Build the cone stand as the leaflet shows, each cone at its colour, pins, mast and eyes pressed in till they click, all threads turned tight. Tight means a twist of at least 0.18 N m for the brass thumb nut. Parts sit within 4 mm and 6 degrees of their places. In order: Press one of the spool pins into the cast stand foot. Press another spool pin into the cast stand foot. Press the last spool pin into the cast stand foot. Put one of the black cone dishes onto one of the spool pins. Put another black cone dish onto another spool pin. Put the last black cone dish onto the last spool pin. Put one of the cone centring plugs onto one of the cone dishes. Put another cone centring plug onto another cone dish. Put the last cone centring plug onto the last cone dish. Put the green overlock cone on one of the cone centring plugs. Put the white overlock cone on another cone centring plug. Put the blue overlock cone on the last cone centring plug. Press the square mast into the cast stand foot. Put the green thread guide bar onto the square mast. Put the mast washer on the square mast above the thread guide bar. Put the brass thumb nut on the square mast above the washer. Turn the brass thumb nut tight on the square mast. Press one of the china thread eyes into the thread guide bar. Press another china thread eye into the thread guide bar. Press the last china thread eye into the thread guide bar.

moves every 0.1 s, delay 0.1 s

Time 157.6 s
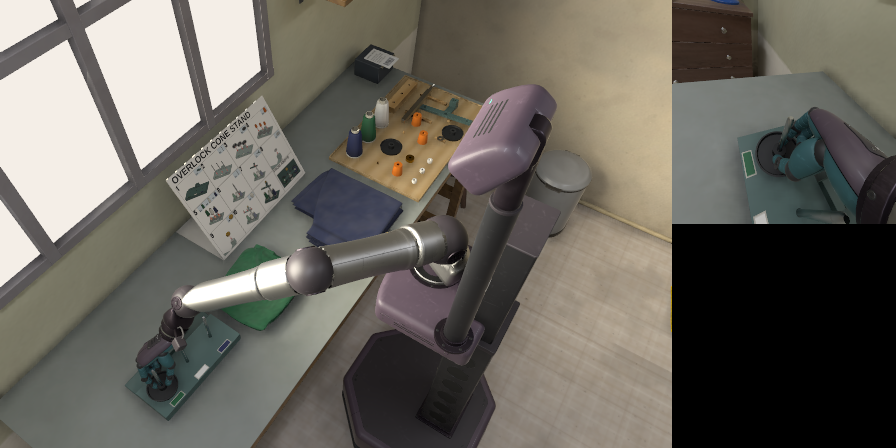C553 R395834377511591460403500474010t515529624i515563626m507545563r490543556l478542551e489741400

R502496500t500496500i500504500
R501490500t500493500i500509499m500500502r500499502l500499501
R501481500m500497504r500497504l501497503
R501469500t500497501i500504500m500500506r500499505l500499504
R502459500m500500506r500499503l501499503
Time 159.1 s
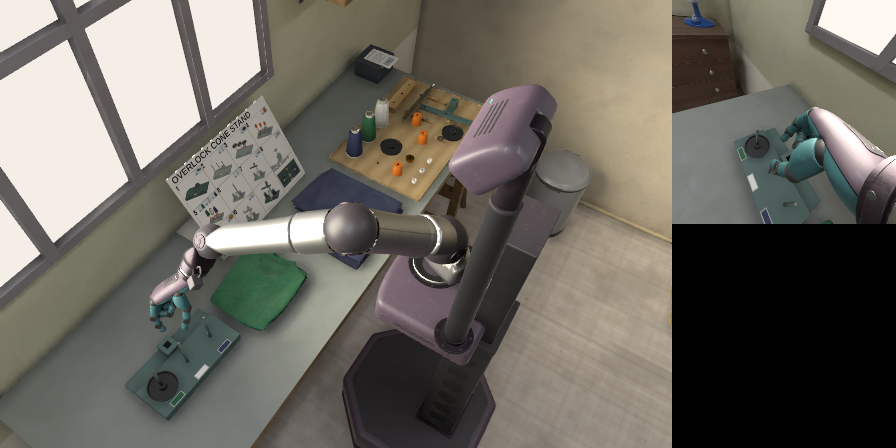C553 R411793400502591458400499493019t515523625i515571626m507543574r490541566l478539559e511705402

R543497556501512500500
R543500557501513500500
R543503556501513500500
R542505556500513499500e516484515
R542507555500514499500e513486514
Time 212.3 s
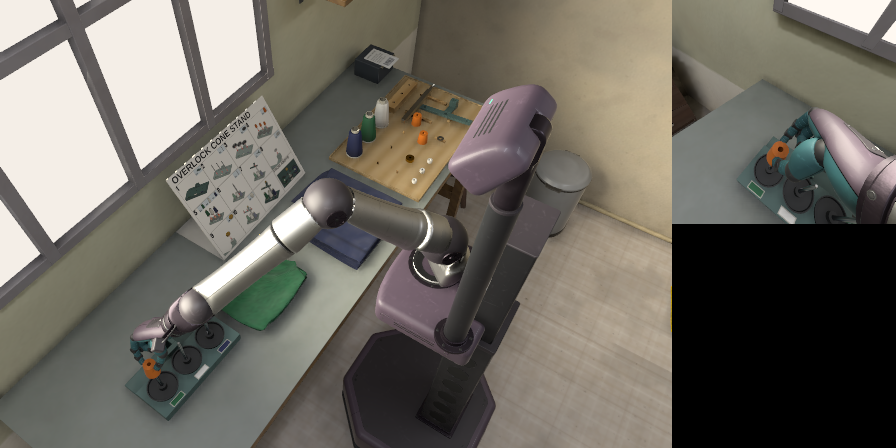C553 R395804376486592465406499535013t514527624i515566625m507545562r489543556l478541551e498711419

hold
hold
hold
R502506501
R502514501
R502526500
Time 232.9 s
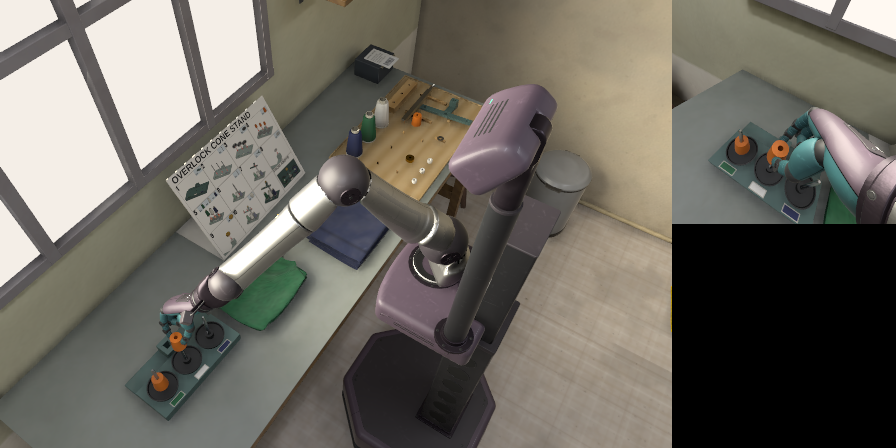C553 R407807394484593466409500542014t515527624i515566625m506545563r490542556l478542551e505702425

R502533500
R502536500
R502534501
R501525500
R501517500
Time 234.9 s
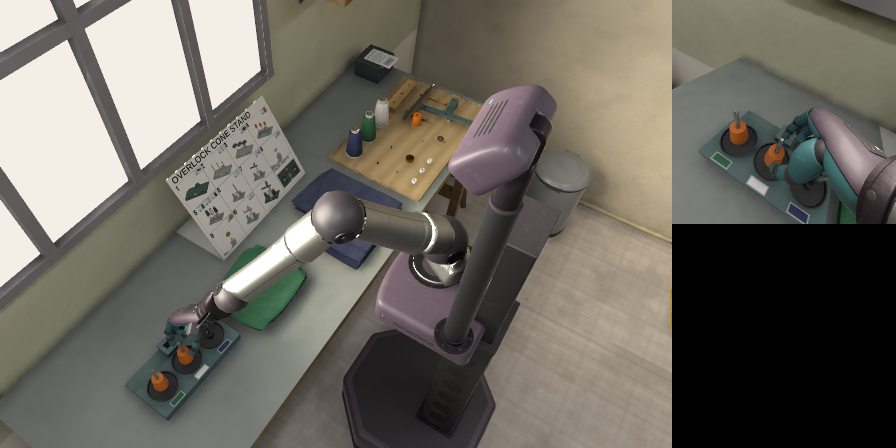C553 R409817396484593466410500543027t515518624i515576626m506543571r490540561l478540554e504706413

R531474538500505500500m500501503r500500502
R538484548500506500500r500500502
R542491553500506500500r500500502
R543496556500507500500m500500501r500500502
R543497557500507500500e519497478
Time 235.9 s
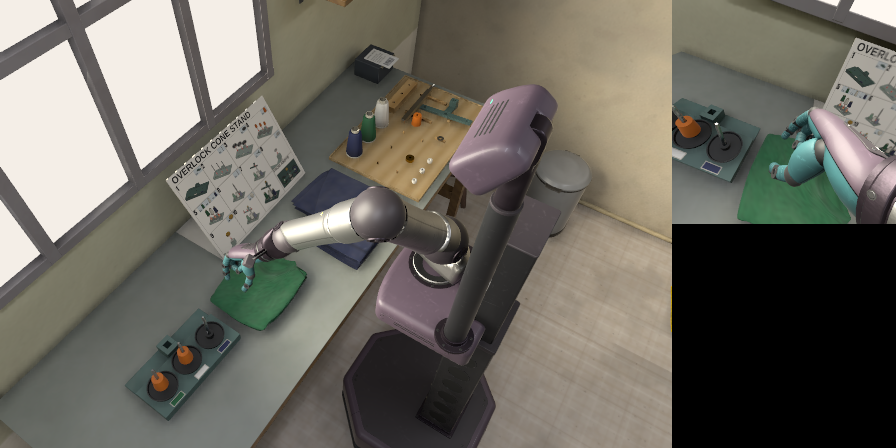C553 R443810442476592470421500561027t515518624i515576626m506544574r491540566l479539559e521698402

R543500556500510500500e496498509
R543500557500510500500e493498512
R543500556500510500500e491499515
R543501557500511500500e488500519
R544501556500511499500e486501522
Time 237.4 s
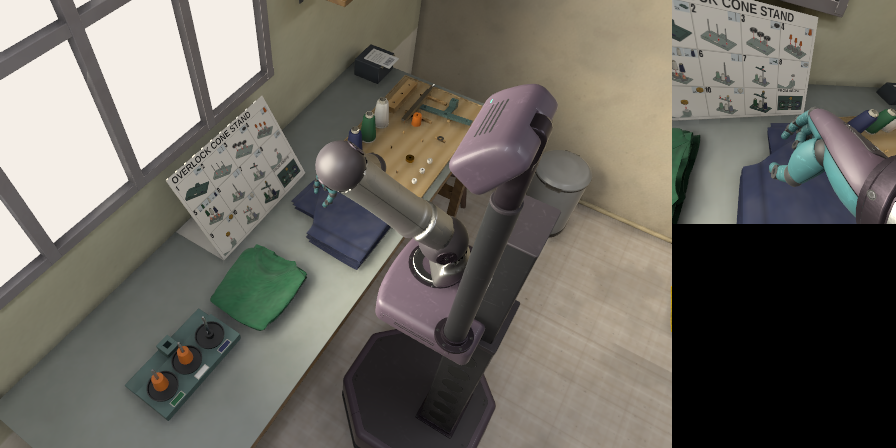C553 R495811513465592484459500591027t515518624i515576626m506544574r491540566l479539559e503703440

R543500556501511500500e494514550
R543501556500511500500e497515550
R543501556500511500500e501515551
R543501556500512500500e503516549
R543500556501512500500e506516548
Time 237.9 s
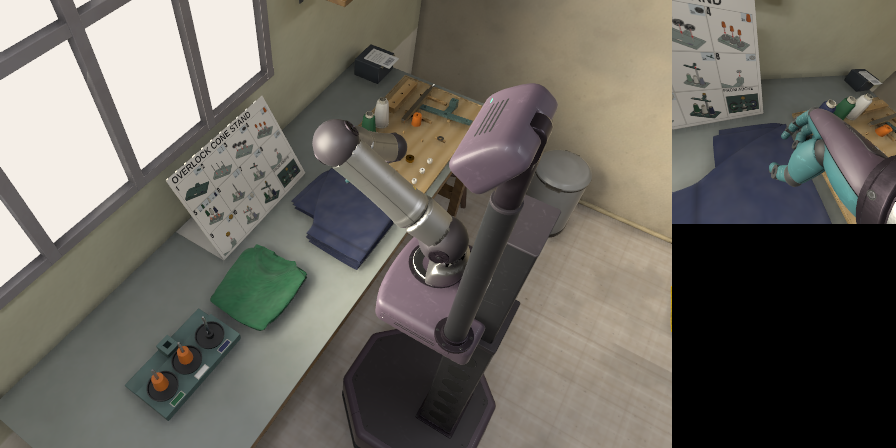C553 R513812538463592490474500597027t515518624i515576626m506544574r491540566l479539559e502709463

R543500555501511500500e509517547
R543500555500511500500e511518546
R543501556500511500500
R542501556500511499500
R542500556501511499500e518520541
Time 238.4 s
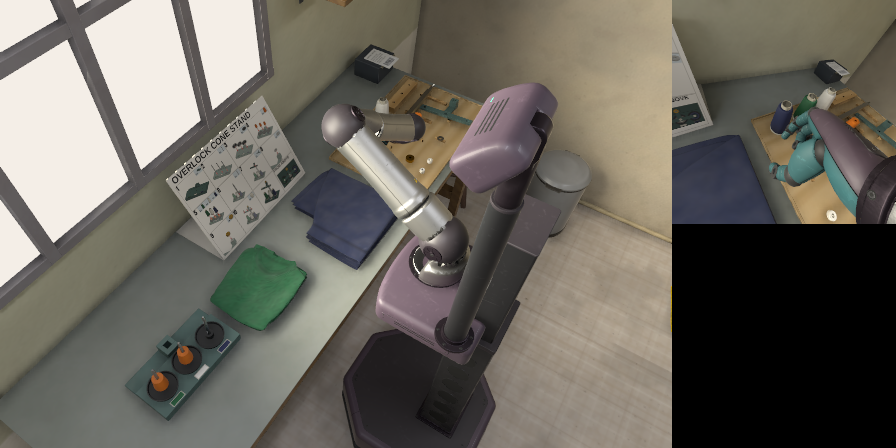C553 R531812562462592496491501600027t515518624i515576626m506544574r491540566l479539559e508717483

R542500555501510500500e520521540
R542500555501510500500e522523539
R542500555501509500500e525523539
R542500555500509500500e527524537
R543500555500509500500
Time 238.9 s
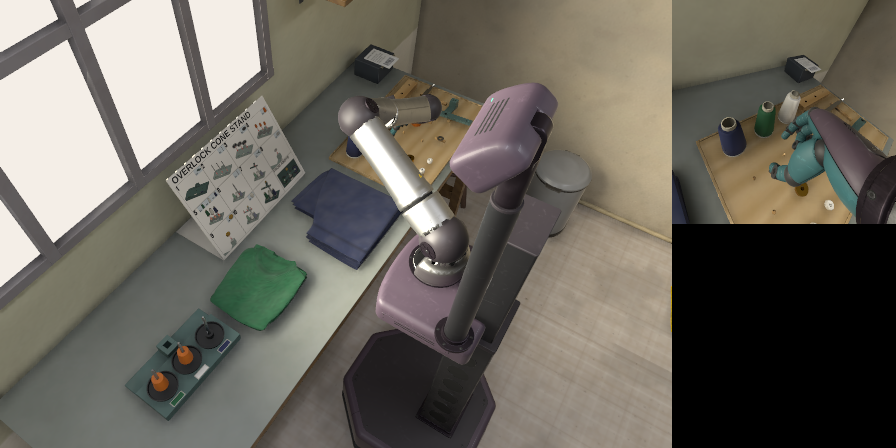C553 R551812589462593502506501600027t515518624i515576626m506544574r491540566l479539559e518726500

R542501555501509500500
R542501555501508500500
R541503554501508500500
R541508553501507500500
R537515549501507500500
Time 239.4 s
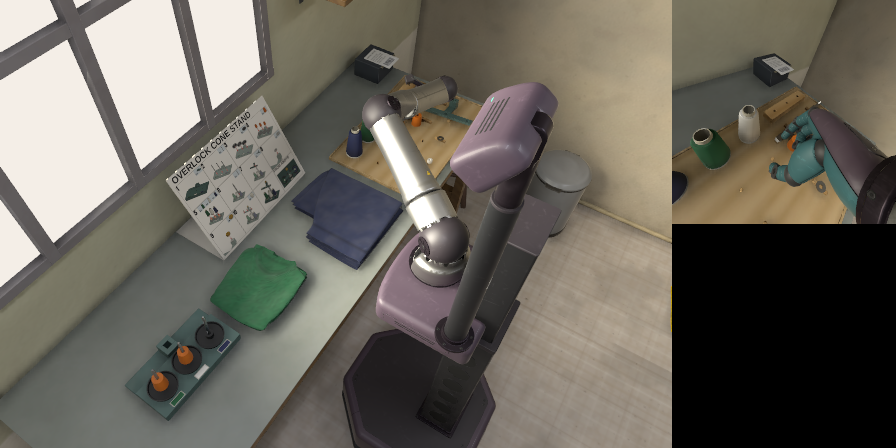C553 R567814611462593505516501599027t515518624i515576626m506544574r491540566l479539559e534738514

R530522540501505500500
R521526529501504500500
R512525516501503500500
R506520507
R502511501
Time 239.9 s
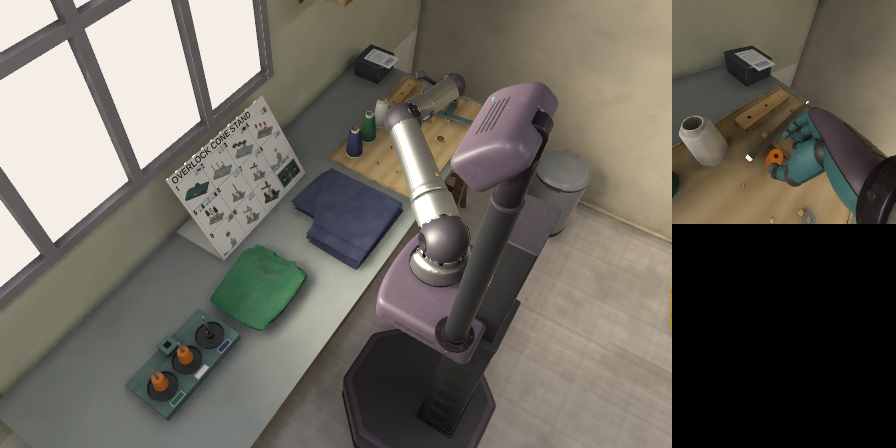C553 R576825624463592508522501598027t515518624i515576626m506544574r491540566l479539559e546751521

hold
R500500499
hold
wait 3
R500499497
R499499497
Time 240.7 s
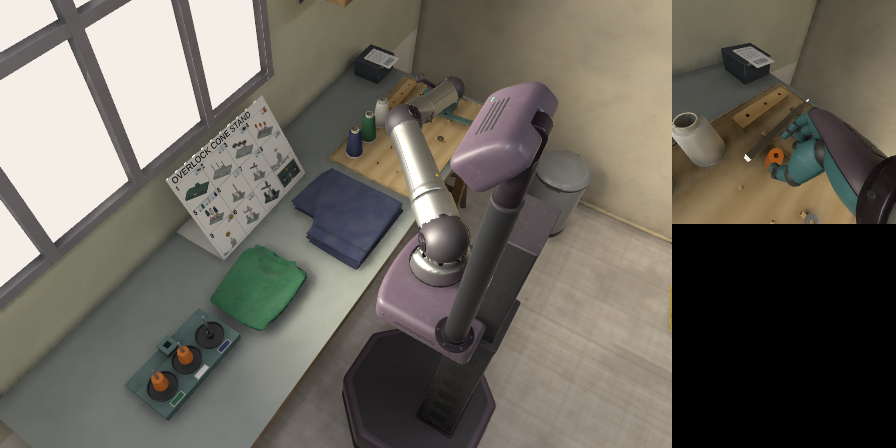C553 R576826624463592508522500598027t515518624i515576626m506544574r491540566l479539559e546752521

hold
hold
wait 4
R501504499500501499500
R501510499e498510501
R500517499
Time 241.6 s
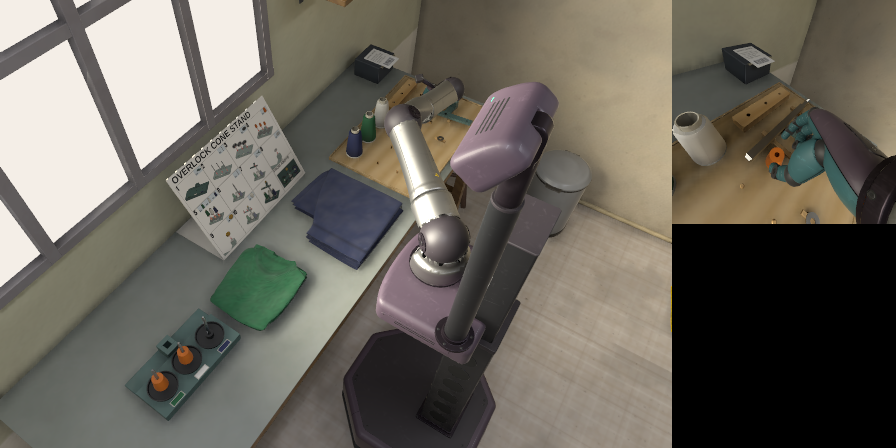C553 R576827624464593508523500597027t515518624i515576626m506544574r491540566l479539559e546752521

R500520499
R500518499
R501514499
hold
hold
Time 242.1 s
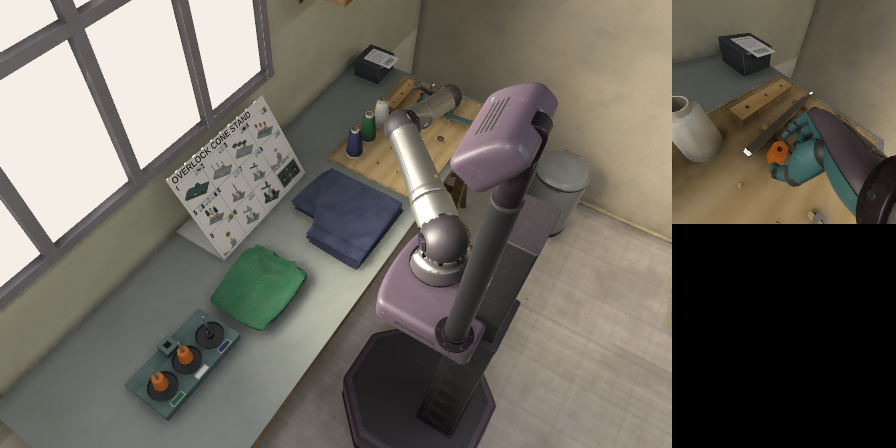C553 R576834624464593508523500597027t515518624i515576626m506544574r491540566l479539559e546757522

hold
hold
Rt500505500i500494500
hold
R500499499i500494500
Rt500504500i500494500
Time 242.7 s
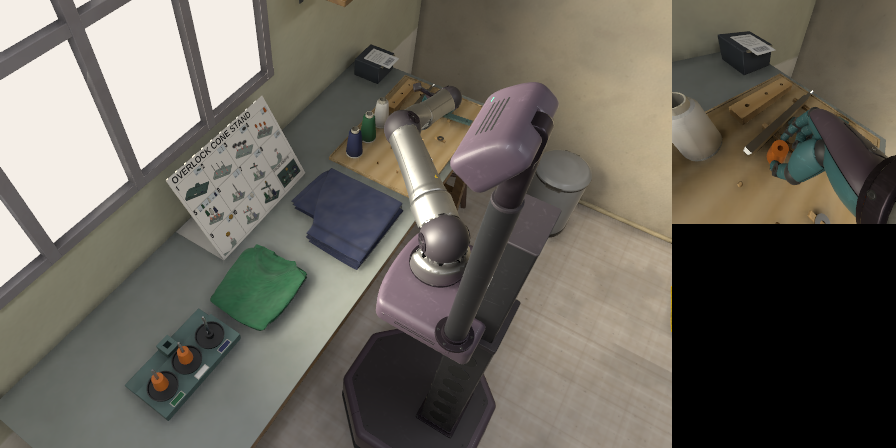C553 R576834624464593508523500597020t515522624i515570626m506544574r491540566l479539559e546757522

Ri500494500
Rt500504500i500494500
Rt500501500i500498499
Rt500504499i500495498m500500499r500500499
Rt500508498i501491497m500500497r500500497l500501498
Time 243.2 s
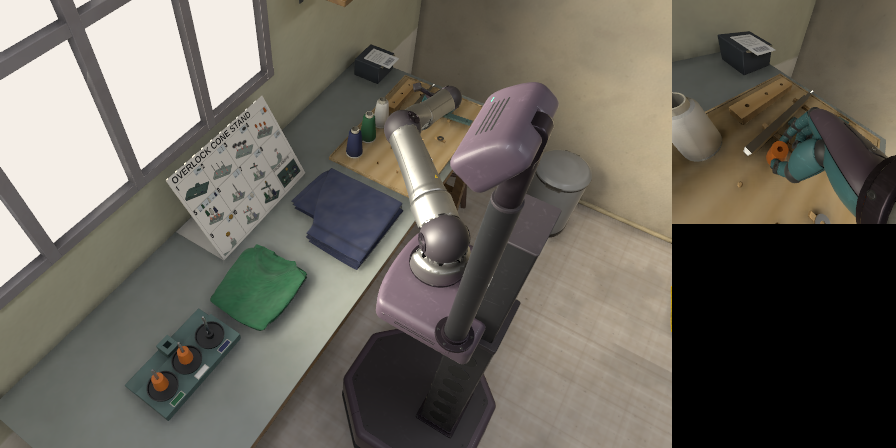C553 R576834624464593508523500597016t516524624i515566625m506544574r491540566l479539559e546757522

Rt500512497i501488497l500500497
R500495498m500500497r500500497l501500497
R500488498m500500497r500500497l501500497
R498476497501499500500t501511498m500500497
R496465494501498500500i502489497m500500497r499500497l500500498
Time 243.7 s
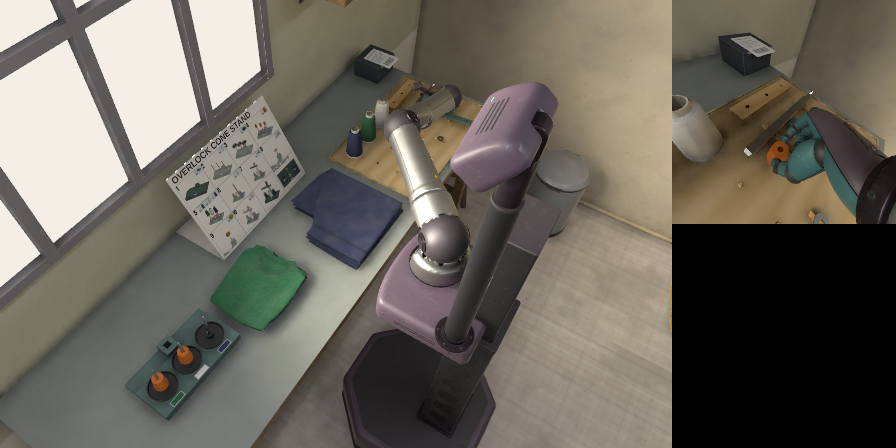C553 R575830623464593509523500597014t515525624i515564625m506544569r491540561l479539555e546755522

R490458485500496500500m500500497r499500497l500500498
R482455474500495500500
R474459463500493500500m500500497r500501498l500501498
R467466454500492500500e461460474
R463474448500491500500m500500497r500501498e460463471
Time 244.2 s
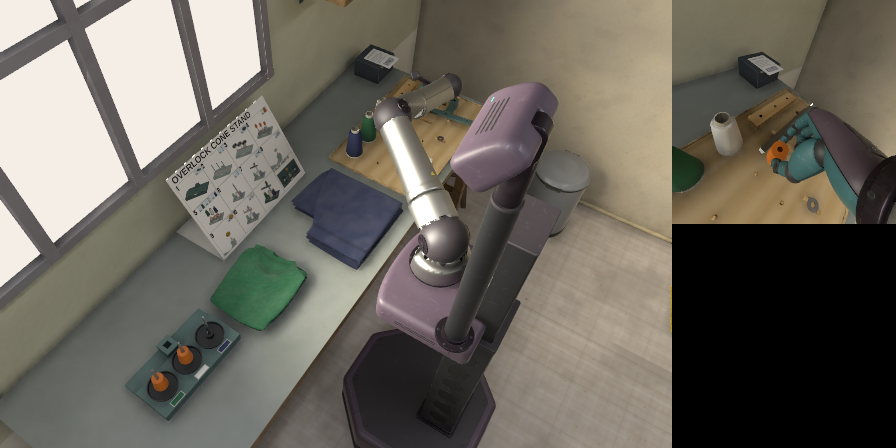C553 R567814613463593506515499599014t515525624i515565625m506544565r490540558l479540552e535739515

R460480446499491500500
R460486444499490500500m500501498r500501499l500501499
R459490444499489500500
R459493443499489500500e471473464
R459494443500488500500r500502499e472475463
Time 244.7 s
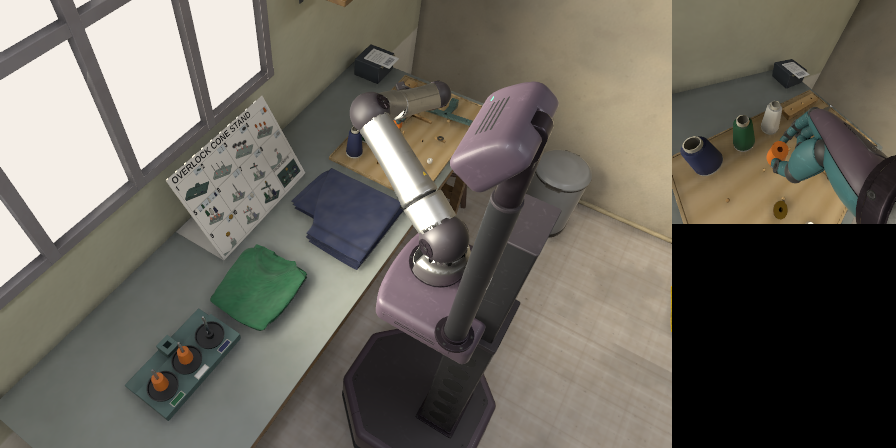C553 R548808587463593501500499600015t515525624i515565625m506545562r490541557l478541551e520725501

R459495443500488500500e475477462
R459495443499487500500e478476461
R459495443499487500500e481477460
R459495443499487500500e483477458
R459495444500487500500e485478457
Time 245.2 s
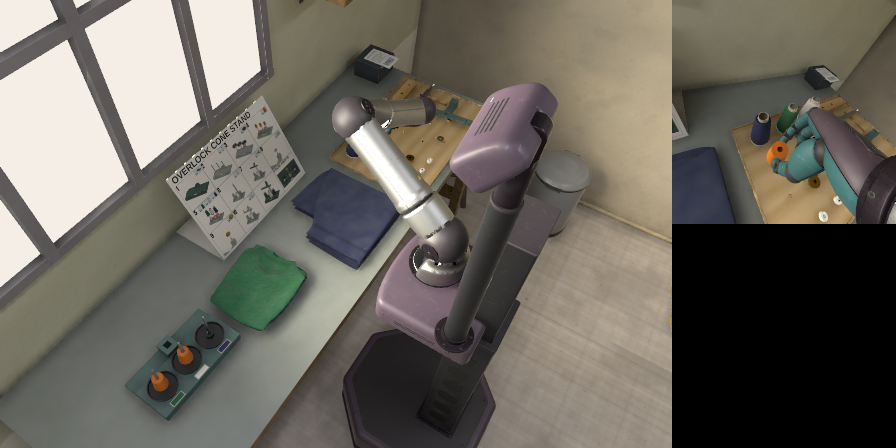C553 R532806565464593495483499599015t515525624i515565625m506545562r490543556l478541551e510715483

R459495444500487500500e488479456
R459495444499486500500e490480455
R459495444499486500500e493480454
R459496444499486500500e496481454
R459496444500486500500e499481453
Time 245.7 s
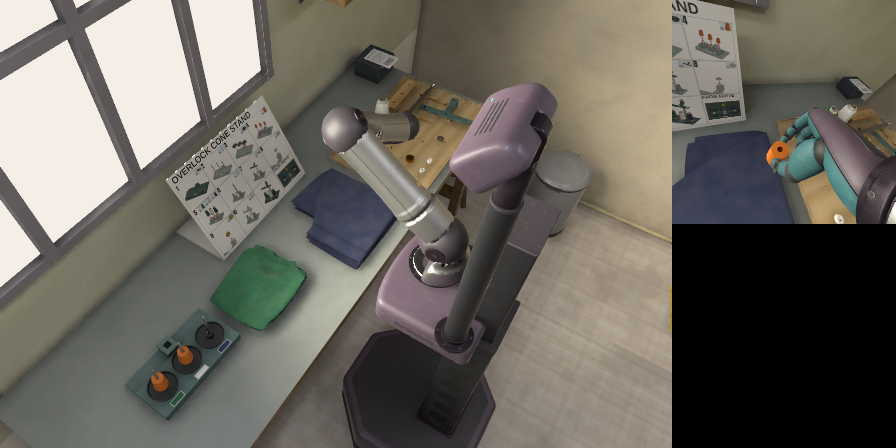C553 R514804541466593487464500593015t515525624i515565625m506545562r490543556l478541551e506706463

R460495444500486500500e502482453
R460495445500486500500e505483452
R460495445499486500500e509484453
R459495445499486500500e512485454
R459495445499486500500e515485455
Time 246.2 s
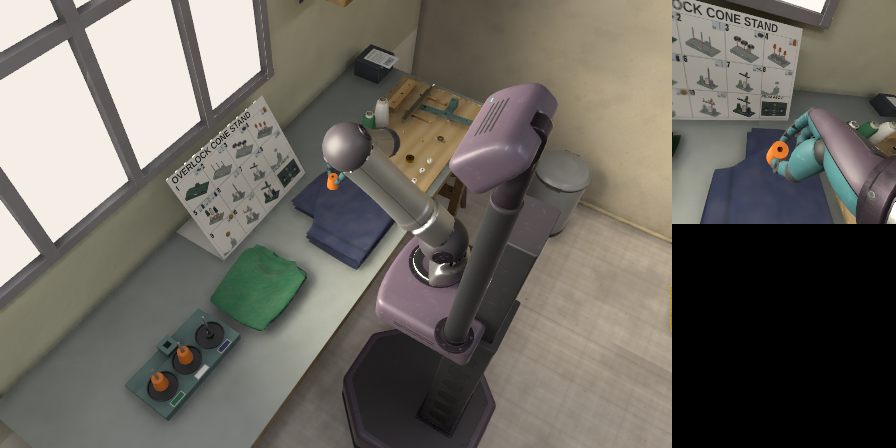C553 R497802516469593481446500584015t515525624i515565625m506545562r490543556l478541551e508698443

R460495444500486500500e517486457
R460495444500485500500e518488460
R460495444500486500500e520489462
R459495445499486501500e520491466
R459495445499487501500e521493469
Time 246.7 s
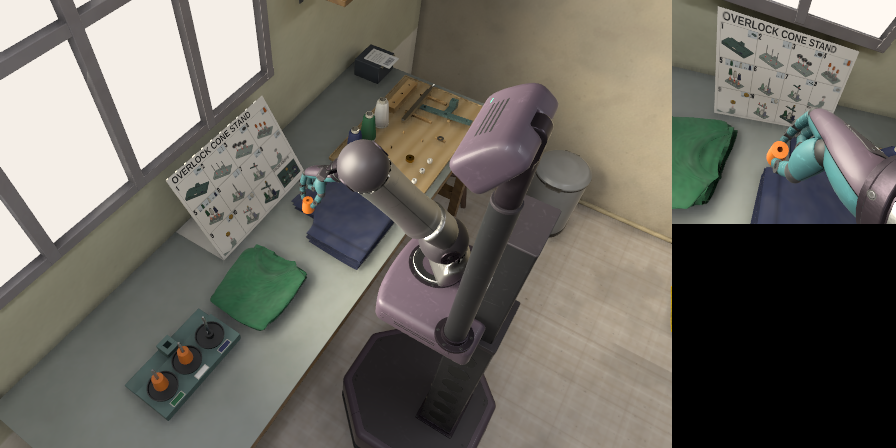C553 R477800490475593474428500570015t515525624i515565625m506545562r490543556l478541551e516693425

R460495445499487501500e519494472
R460494445500487500500e518495474
R460495445500487500500e515497476
R460495445500487500500e513499479
R459495445500488501500e510501481
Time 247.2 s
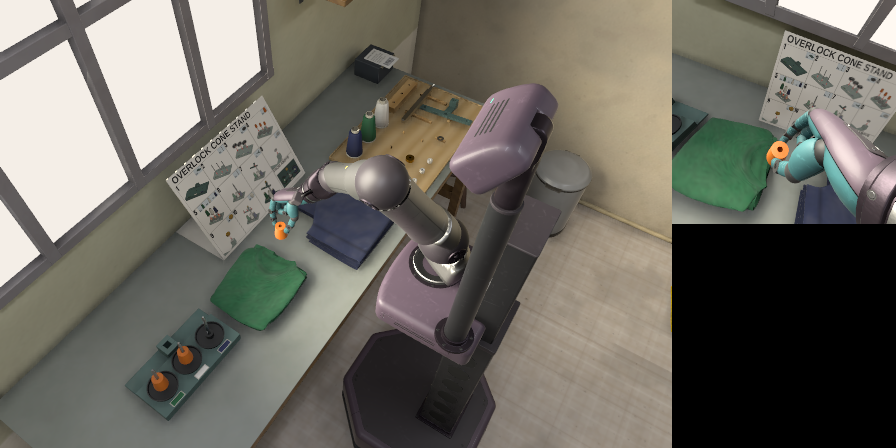C553 R461799468480593470417500556015t515525624i515565625m506545562r490543556l478541551e524691414

R459494445500488501500e508502482
R460495445500489500500e505504482
R460495444500489500500e502506482
R460495444499490500500e499507483
R460494445499490501500e497509483
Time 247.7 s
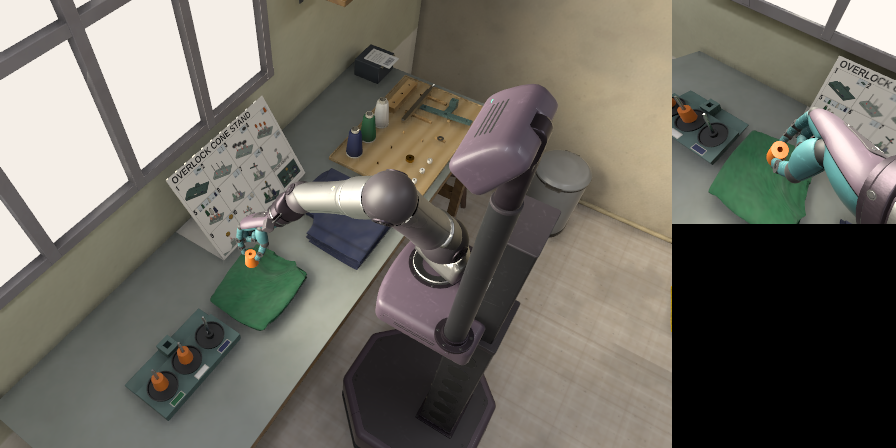C553 R443797444486593467409500541015t515525624i515565625m506545562r490543556l478541551e526693406

R460495445500491501500e495511482
R460495444500491501500e493514481
R461497446500492500500
R464500450500493500500
R470505458500495500500
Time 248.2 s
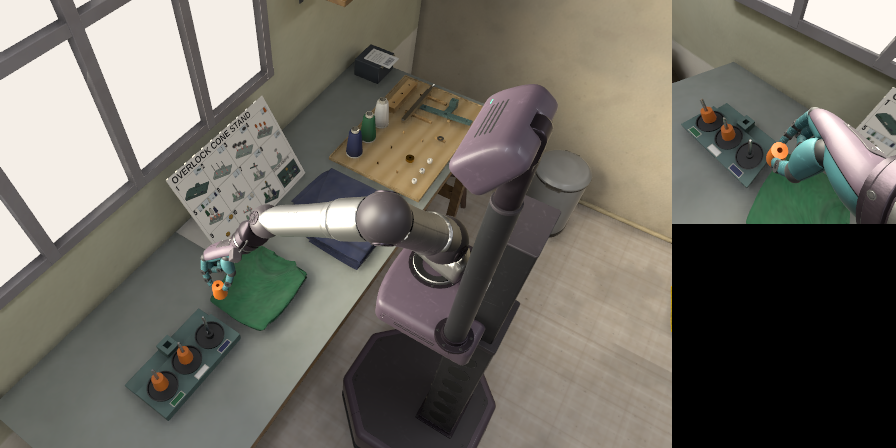C553 R426796420490593465404501529014t515526624i516564625m506545562r490543556l478541551e522699398

R477509468500496501500t502511497i501491497l500501500
R486511479
R493510489
R498507496499499500500
hold
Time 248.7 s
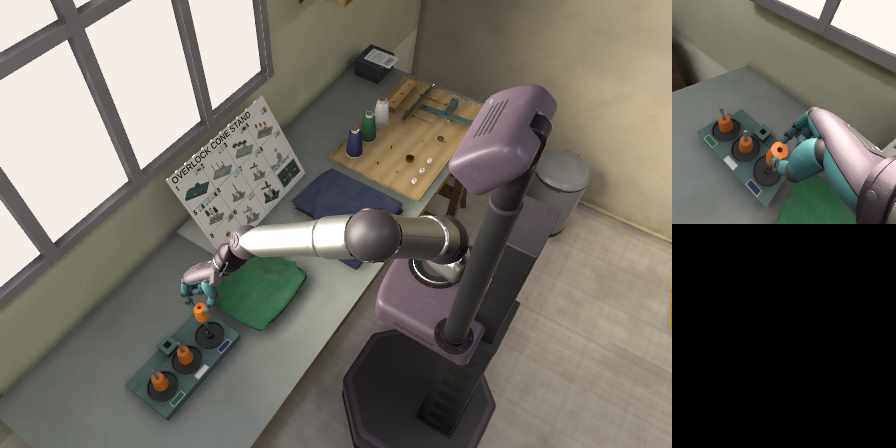C553 R419800411491593465403501525013t516526624i515565625m506545562r490543556l478542551e518704395

hold
R501499500
hold
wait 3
Rt500510498i502489498
hold
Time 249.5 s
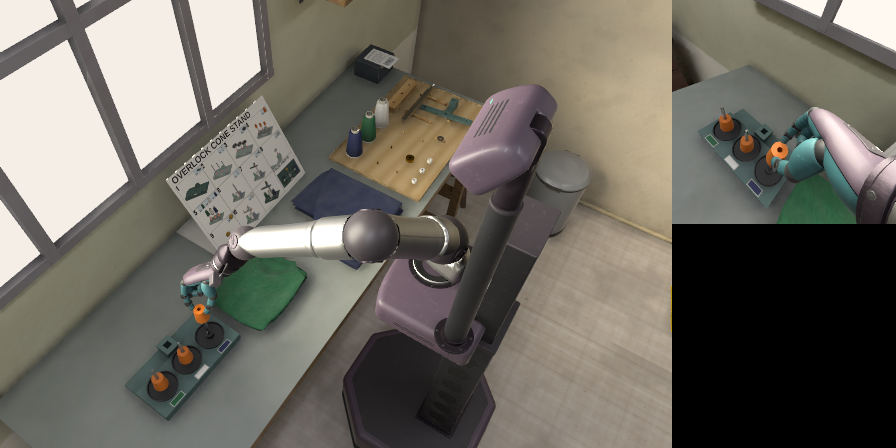C553 R419801411492593464403501525013t516526624i515565625m506545562r490543556l478542551e518704395

hold
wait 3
R502499501
R502499502
hold
hold
